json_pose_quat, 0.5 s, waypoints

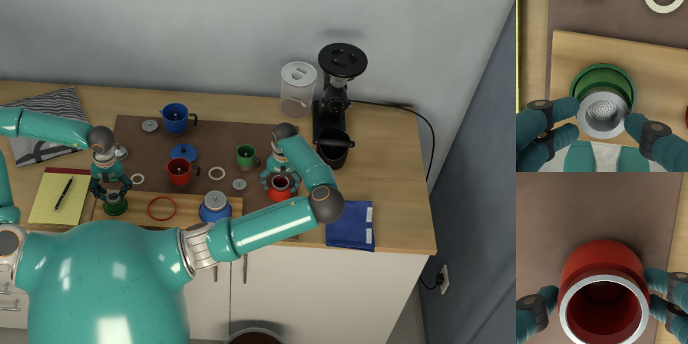R 401 -474 42, 1 -1 -100, -1 -100 1, 62, tips 0 -40 146, 12 38 147, -12 39 147. L 357 24 87, -1 1 -100, -2 -100 -1, 34, tips 0 26 145, 12 -25 147, -12 -25 147. Base. Camera -746 -262 1551, 62 -8 -78, -7 -100 4
{"right": {"position": [0.401, -0.474, 0.042], "rotation": [0.005, 1.000, -0.007, 0.004], "gripper": 0.062, "thumb": [0.000, -0.040, 0.146], "index": [0.012, 0.038, 0.147], "middle": [-0.012, 0.039, 0.147]}, "left": {"position": [0.357, 0.024, 0.087], "rotation": [0.004, -1.000, 0.011, 0.003], "gripper": 0.034, "thumb": [0.000, 0.026, 0.145], "index": [0.012, -0.025, 0.147], "middle": [-0.012, -0.025, 0.147]}, "base": [0.000, 0.000, 0.000]}

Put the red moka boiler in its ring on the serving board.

{"right": {"position": [0.401, -0.471, 0.051], "rotation": [0.005, 1.000, -0.005, 0.004], "gripper": 0.042, "thumb": [0.000, -0.020, 0.142], "index": [0.012, 0.023, 0.144], "middle": [-0.012, 0.023, 0.145]}, "left": {"position": [0.393, 0.024, 0.111], "rotation": [0.004, -1.000, 0.007, 0.003], "gripper": 0.054, "thumb": [0.000, 0.036, 0.146], "index": [0.012, -0.035, 0.147], "middle": [-0.012, -0.034, 0.147]}}
